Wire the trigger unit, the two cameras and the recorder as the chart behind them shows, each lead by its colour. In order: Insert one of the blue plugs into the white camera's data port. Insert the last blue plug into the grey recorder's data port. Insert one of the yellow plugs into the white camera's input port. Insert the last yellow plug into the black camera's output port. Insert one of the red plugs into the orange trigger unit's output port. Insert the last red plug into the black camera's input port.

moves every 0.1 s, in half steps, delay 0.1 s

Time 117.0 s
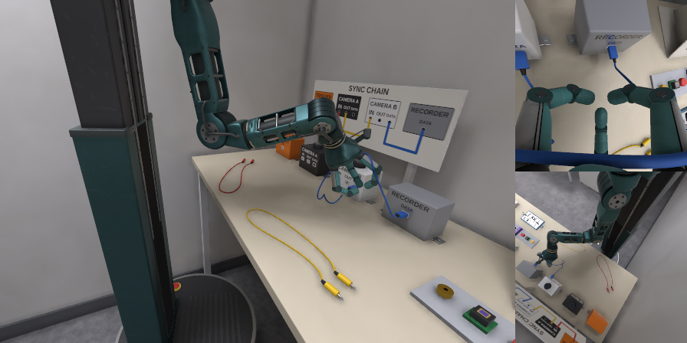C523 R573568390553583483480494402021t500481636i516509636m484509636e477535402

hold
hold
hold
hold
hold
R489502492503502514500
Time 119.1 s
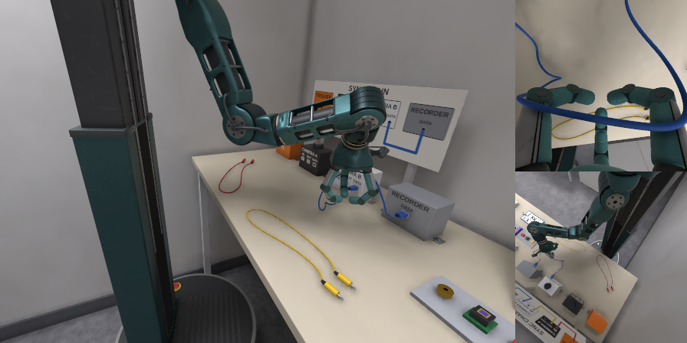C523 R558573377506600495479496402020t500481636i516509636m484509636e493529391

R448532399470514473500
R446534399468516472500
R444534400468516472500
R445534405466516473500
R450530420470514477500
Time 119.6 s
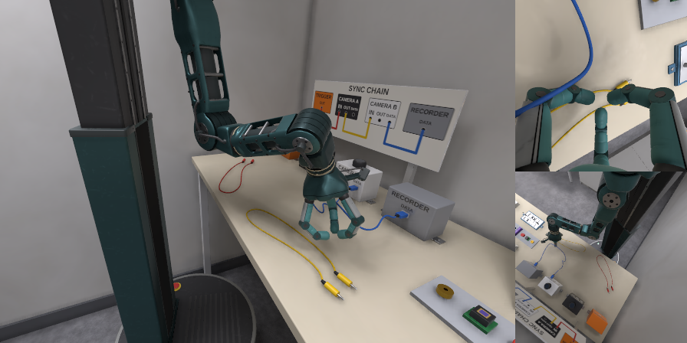C523 R545581351527591469463480409020t500481636i516509636m484509636e474535396

R458526440476512483500
R476516467
R492508488
hold
hold
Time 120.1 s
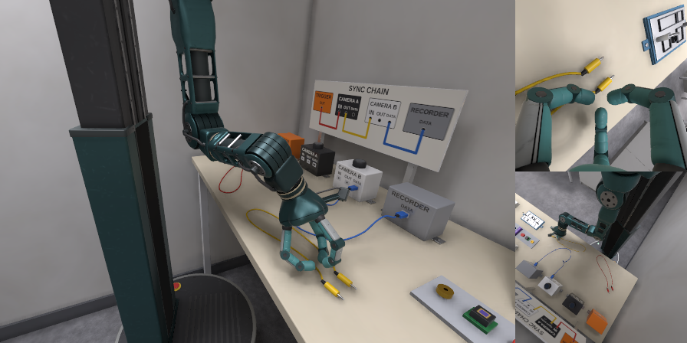C523 R536586337535581452453471416020t500481636i516509636m484509636e467536401

R511510486500498500500
R518522473
R519528475500498500500
R511526486
R506520495
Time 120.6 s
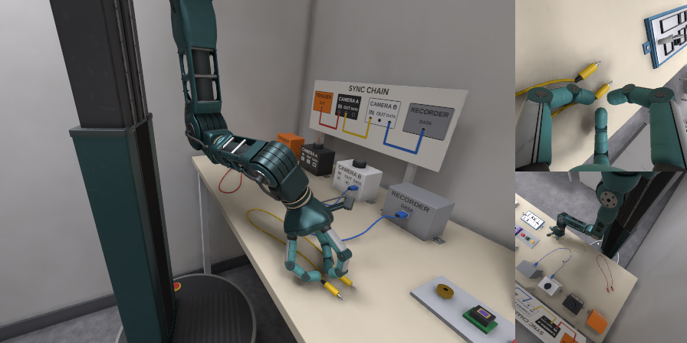C523 R539590333535581453454471416020t500481636i516509636m484509636e470536398

R502512499
R500506500
hold
hold
hold
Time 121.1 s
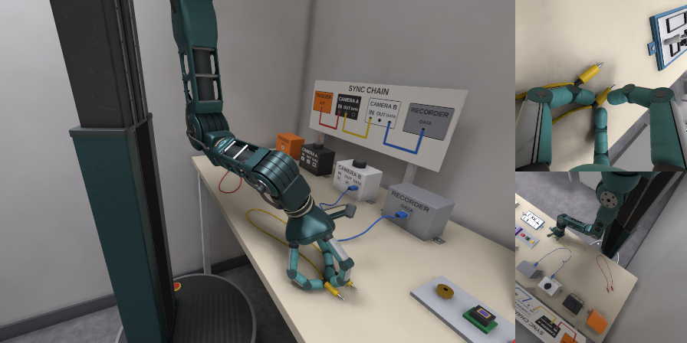C523 R540593332535581453454471416020t500481636i516509636m484509636e471536396

R500502500t500504500i497498500m503498500
R501504502t500505500m504498500
Ri496498500
Rt500504500i496498500m504498500
R500504500t500504500i496498500m504498500
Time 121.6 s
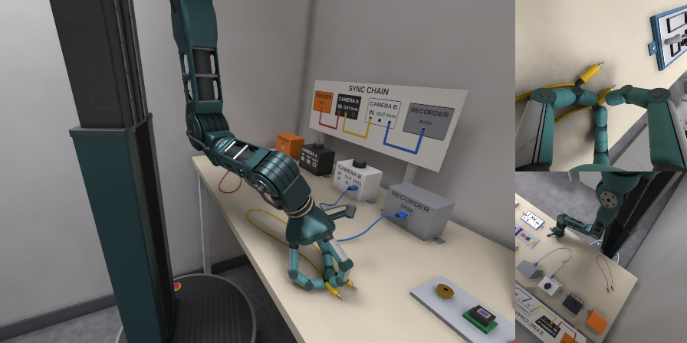C523 R540593332535581453454471416013t500486636i513507636m487508636e471536396

Rt500504500i496498500
R500502500t500499500i496498500m504498500
R500502500t500501499i499499499m501499499
Rt500504498i496498498m504497497
Rt500505497i497498497
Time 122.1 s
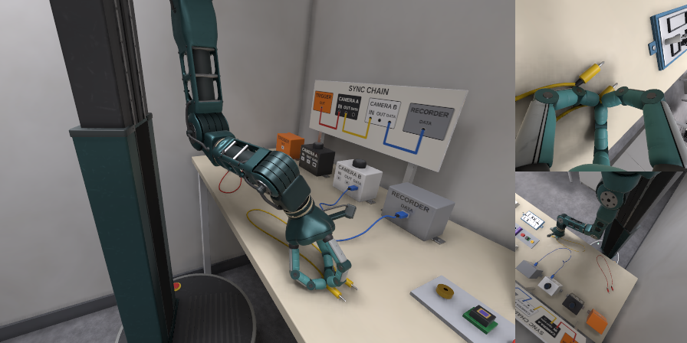C523 R540593333535581453455471416006t500487637i509505636m490506637e471536396

Rt500505497i496498498m505497496
R500494500t500505496i496498498m506497495
R500482500t500506496m507496495
R500468500t500505497m506496496
R500462500t500504498i499500500m505497497
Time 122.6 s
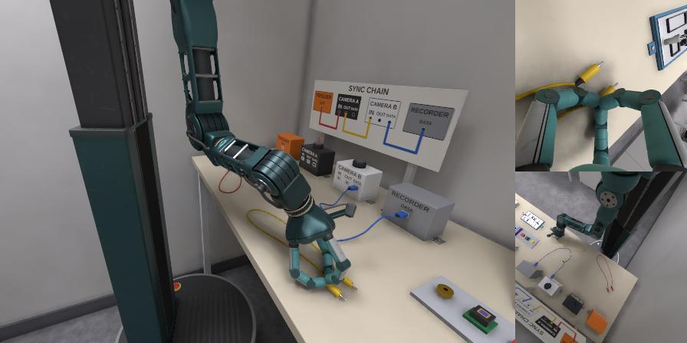C523 R540592333535581453455471416002t500489636i505503633m490506636e471536397

R500472500
Rm506497496
Rt500505497
hold
R501498502499498498500
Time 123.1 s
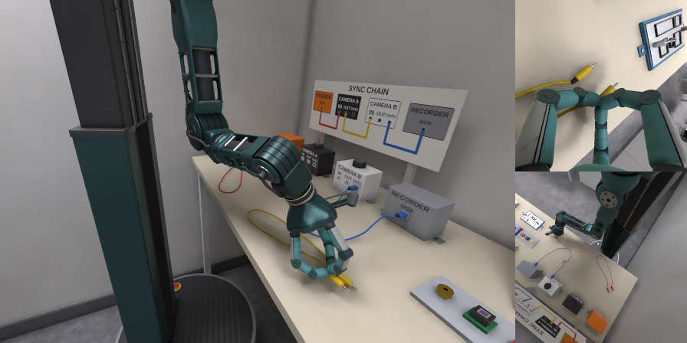C523 R540586333535581453455471416002t500489637i505503634m490506637e471536397

R509486527496488497500
R518474556496476497500
R523472585496466497500
R524476600497460499500
R522482608498456501500
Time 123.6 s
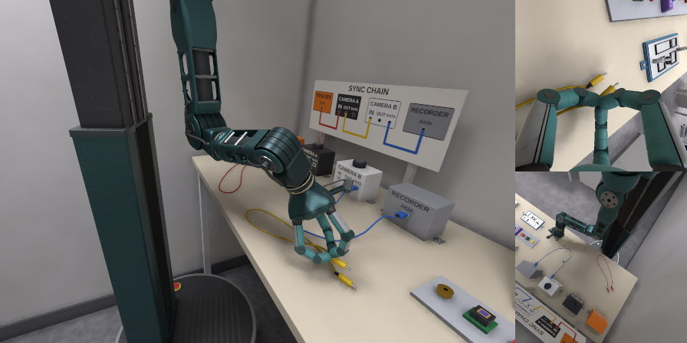C523 R543582342543579457467470411002t500489637i505503634m490506637e468536401

R521486611500456500500i497498499m507496495
R519492612501456502500t500506496i497498498
R518496610501454502500m508495494
R515500609501454502500i497498498
R515500609503454501500
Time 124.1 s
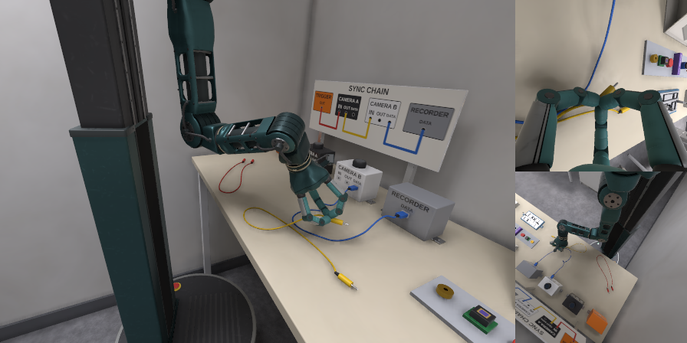C523 R549579371556579475503468405002t500490637i505503634m490506637e464537406

R514500610503454501500
R512502611503454501500
R510504612502454499500
R512502611502454499500
R510502612502452499500
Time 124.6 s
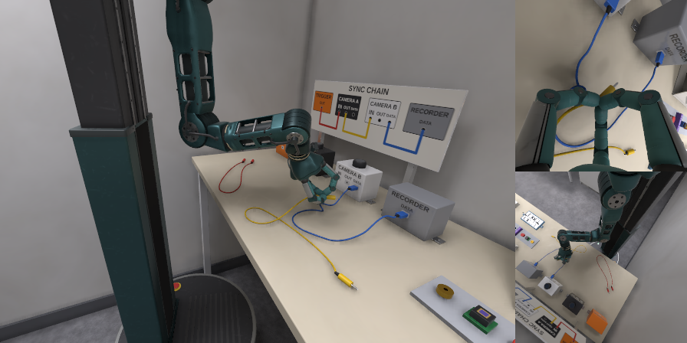C523 R553579400560580500540469414002t500490637i505503634m490506637e463537407

R509500610502454499500
R507500611502454499500
R507500606502458499500
R521504581500470500500
R538510548
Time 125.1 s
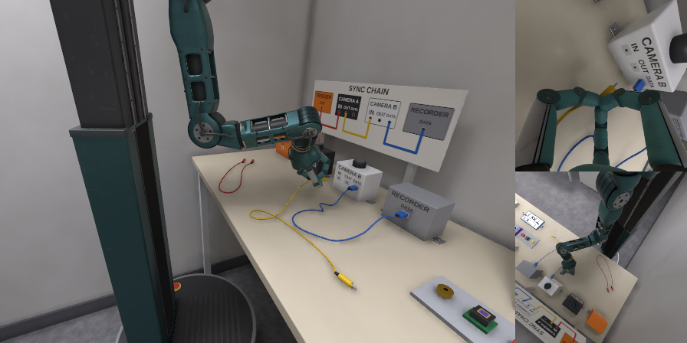C523 R555580429556579524570469436002t500490637i505503634m490506637e469536407

R540510522
R529506512t500505497i499499500m506496496
R514502506
R505500502i498499499
hold
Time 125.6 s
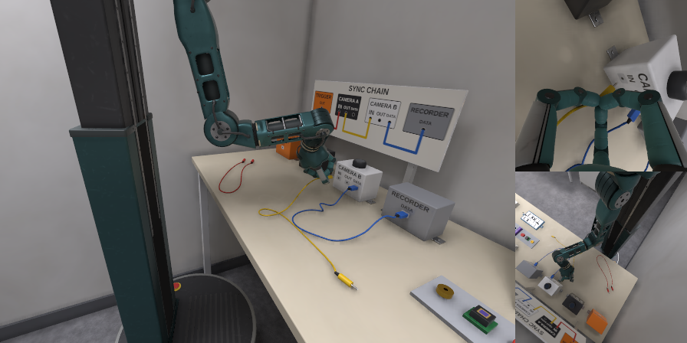C523 R562582437555579527574469440002t500490637i505503634m490506637e478535408

hold
R508502503503498496500
R516504505503496492500
R518508504
R514508502
